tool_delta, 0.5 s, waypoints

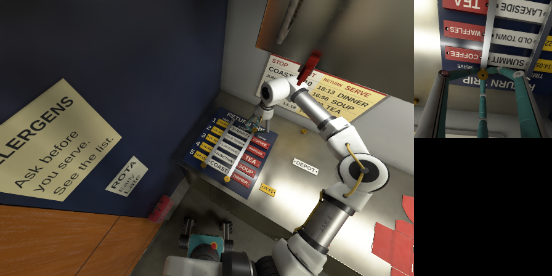R 244 770 436, 0 100 0, -59 0 81, 22, tips 0 -17 199, 14 8 199, -15 9 199. Base. Camera 818, 0 89 45, 100 0 0

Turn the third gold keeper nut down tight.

R499500500500500400507t500497500i504502500m496502500
